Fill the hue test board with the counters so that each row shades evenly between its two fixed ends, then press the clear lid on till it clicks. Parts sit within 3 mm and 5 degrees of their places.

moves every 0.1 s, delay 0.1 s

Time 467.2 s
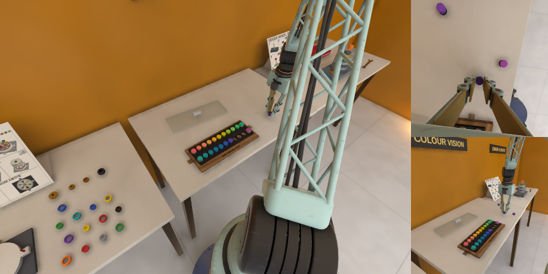C549 R596683454500600500558500419023e575501390

R461488469
R458495466
R457499465
R457501465
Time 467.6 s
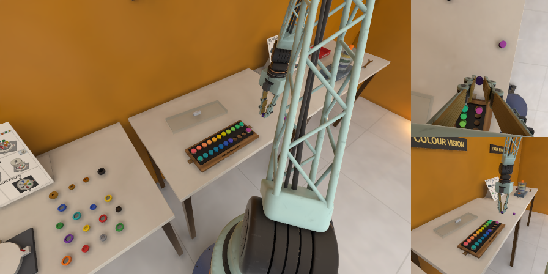C549 R581677442501600501558500419023e566490384

R457500465
R457500465
R457500464
R457501465
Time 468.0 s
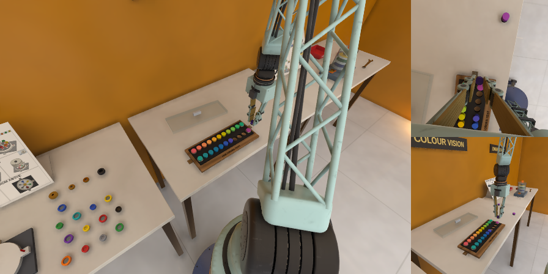C549 R563677427501600501558500419023e554484380

R459502467
R464504470
R472507477
R480509484
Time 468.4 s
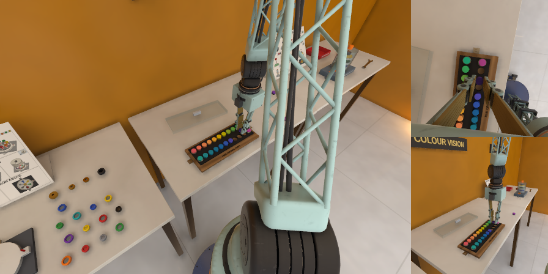C549 R546677414502600501558500419023e543480377

R489509491
R496510496
R499508499
R500506501
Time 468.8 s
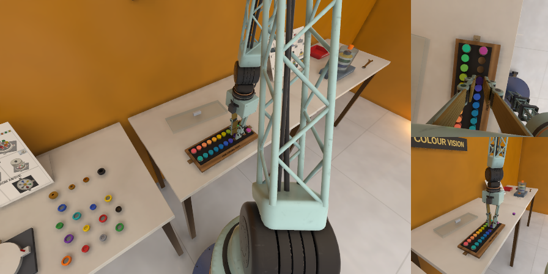C549 R540681409501600500558499419023e539482379

R500503501
R500502500
hold
hold
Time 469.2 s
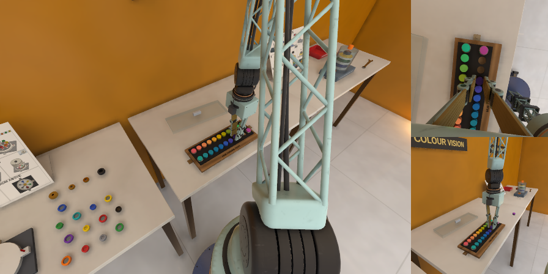C549 R540683409500600500558500419023e539484381

hold
R501502500
R501504500
R500507501
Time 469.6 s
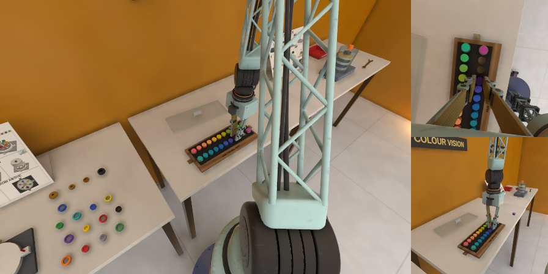C549 R540683409500600500558500419023e539484381

R500507500501500500514
R500505500
hold
hold
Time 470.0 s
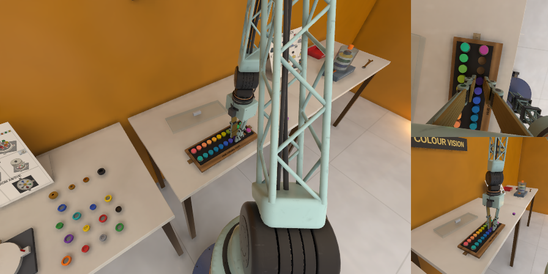C549 R540686409500600500558500419028e540486383

hold
hold
hold
R500495500
R501489502
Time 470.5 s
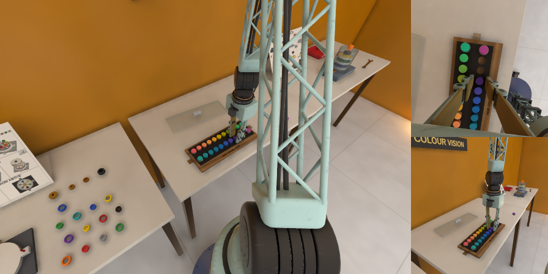C549 R540686409500600500558500419038e540486383

R506484508
R513485517
R522490530
R529495540
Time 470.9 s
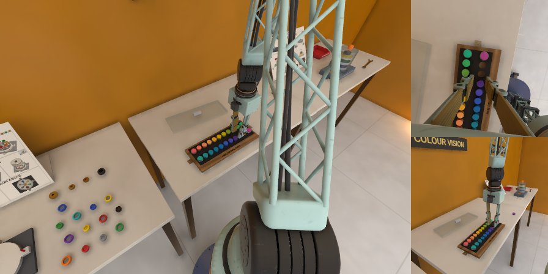C549 R544679414500600501558501419038e541482379

R532500545
R533500546500500499500
R534500546
R534501547
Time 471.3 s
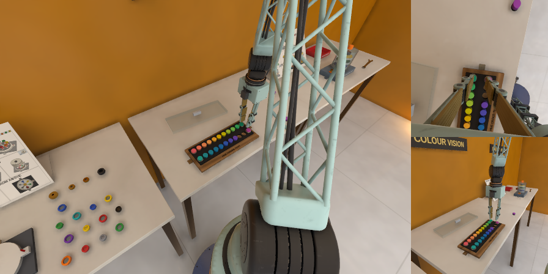C549 R557679432500600499558499419038e550486383

R535501547
R534501547
R534500546
R534500546
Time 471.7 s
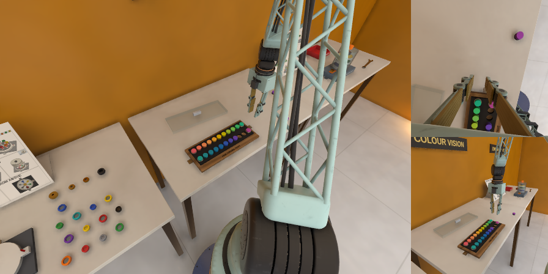C549 R572679452499600498558499419038e559494389

R534501547
R534501548
R533501547
R533501546
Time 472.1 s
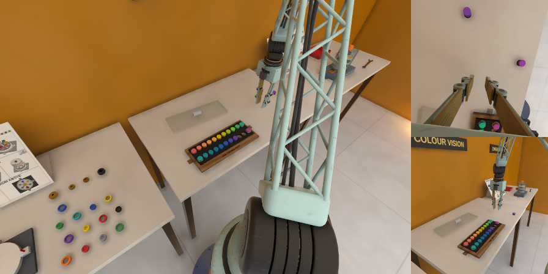C549 R586678471500600498558499419038e567504396

R534502547
R534502547
R534501547
R533502547
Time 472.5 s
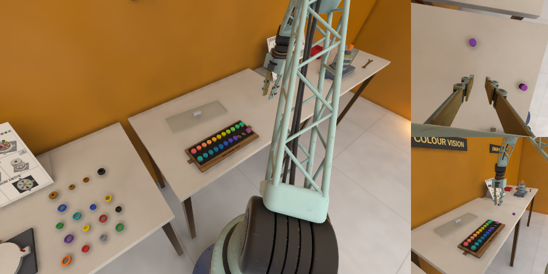C549 R600679491499600498558498419038e574518403

R533505545
R530509542
R524512535
R517513526
